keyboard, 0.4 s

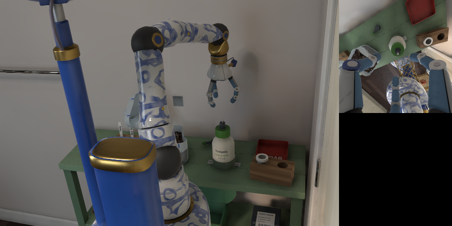R 133 611 1278, 0 100 1, 28 1 -96, 73, tips 0 -45 147, 38 22 147, -38 22 147. Base. Camera 900, -4 45 89, 100 10 0

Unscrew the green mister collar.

> d1 f63 s8 e36
